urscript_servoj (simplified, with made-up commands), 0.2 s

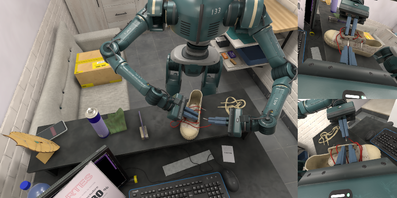R joints 78 36 -97 91 -46 33 -57, 485 19 72, 2 86 -51, 98 -11 -15, 10. L joints 44 36 -48 74 -54 74 -77, 491 91 58, -14 -95 -29, -98 10 15, 1. Torso joints 489. Base. Camera 951 -30 785, -59 -19 -79, -20 98 -9
right: servoj([1.3529, 0.6211, -1.6951, 1.5854, -0.8023, 0.5778, -0.9990])
right: rq_move(232)
left: servoj([0.7700, 0.6294, -0.8441, 1.2928, -0.9468, 1.2887, -1.3449])
left: rq_move(252)
set_torso([0.489])
set_base([0.000, 0.000, 0.0000])

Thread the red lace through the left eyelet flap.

left: rq_move(255)
